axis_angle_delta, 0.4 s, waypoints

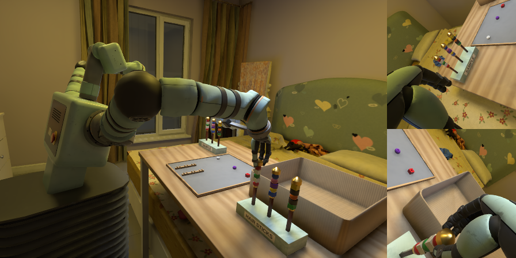R 421 -558 969, 0 0 -100, 100 2 0, 20, tips 12 21 105, 18 55 106, 3 54 105. L 530 240 1078, 0 0 -100, -77 64 0, 81, tips 13 10 103, 18 -89 104, 3 -90 105. Base. Camera -140 -858 1209, 66 71 -23, 74 -67 5

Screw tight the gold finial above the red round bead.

right position: 0.0 0.0 0.0; gripper: 0.3; thumb: 0.2 2.3 -0.8; index: -0.1 -1.6 -0.6; middle: 0.0 -0.6 -0.3
left position: 0.0 0.0 0.0
base: 0.0 0.0 0.0
